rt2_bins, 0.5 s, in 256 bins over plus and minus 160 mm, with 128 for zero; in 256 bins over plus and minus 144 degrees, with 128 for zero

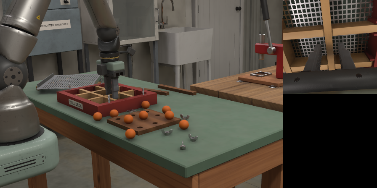R 457 158 38, 0 0 -100, -1 -100 0, 30. Base. Camera -275 -988 369, 58 78 -24, 79 -61 -5

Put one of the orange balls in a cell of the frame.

0 140 99 171 128 128 150 152 128 128 128
